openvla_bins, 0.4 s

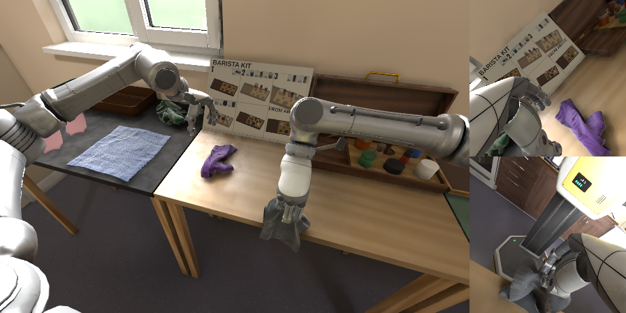R 141 140 531, 0 75 66, -34 62 -71, 0, tips 18 47 132, 25 63 136, 6 62 135, -11 47 60. L -102 -95 682, 0 75 66, -57 55 -62, 69, tips 12 -8 134, 25 -94 136, 7 -93 136, -11 -43 72. Base. Head 17 41. Camera 547, 0 -75 -66

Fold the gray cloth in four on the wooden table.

130 131 143 128 128 128 0 128 128 128 128 128 128 128 128 128 128 128 128 128 128 128 128 128 128 171 128 128 128 128 128 128 128 128 128 128 128 128 128 128 128 128 128
